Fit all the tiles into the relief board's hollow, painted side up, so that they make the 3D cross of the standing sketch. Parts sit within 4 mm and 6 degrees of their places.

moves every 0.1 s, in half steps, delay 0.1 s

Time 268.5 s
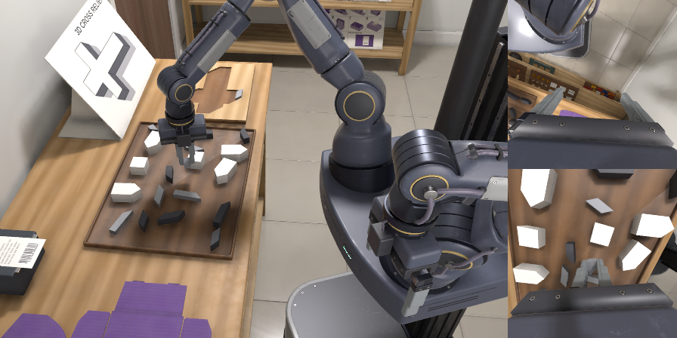C544 R456718488500600500598500518016e510612520 L550663359500600500526500403110e628607353

R528498628501514498500
R528498626501514498500
R526498625500514500500
R528500626502514501500e537500535
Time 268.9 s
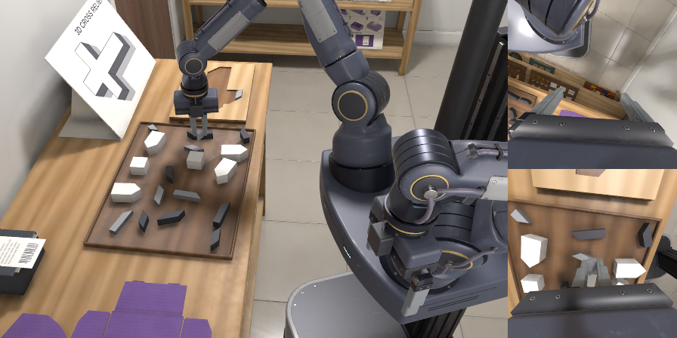C544 R461718513501600500600499509016e521609529 L551663359500600500526500403110e628607353

R528500626502514501500
R529500624500512500500
R526500613500512500500
R521504595500510500500
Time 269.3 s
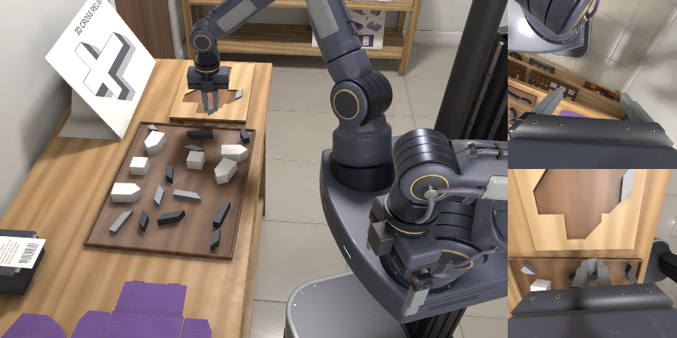C544 R468718543500600500600500498016e528610536 L551663359500600500526500403110e628606353

R514512565502506501500
R510518541502504501500
R506518520
R503514507
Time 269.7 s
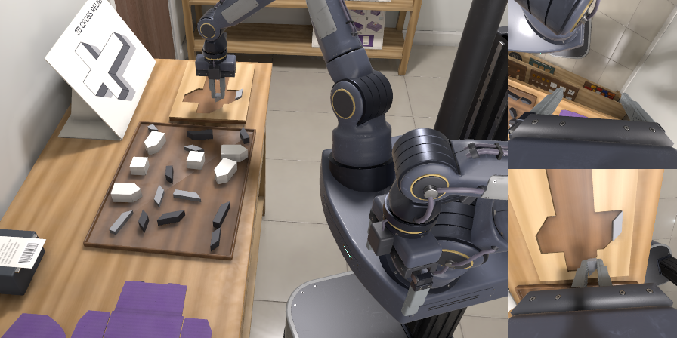C544 R471721559500600500600500492016e529613540 L551663359500600500526500403110e628606353

R502508501
R501506498
hold
hold
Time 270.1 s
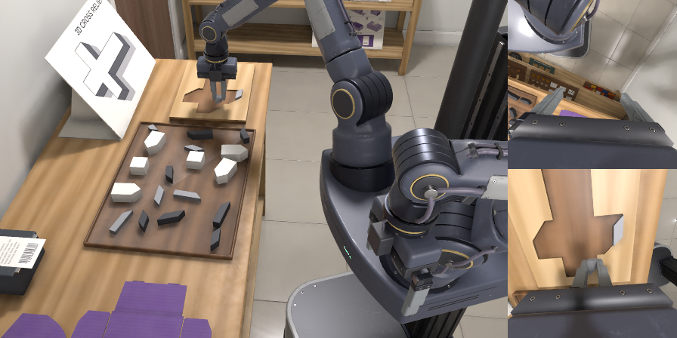C544 R472723560500600500600500492016e529615541 L551663359500600500526500403110e628606353

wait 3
R499498497
hold
R501498498
hold
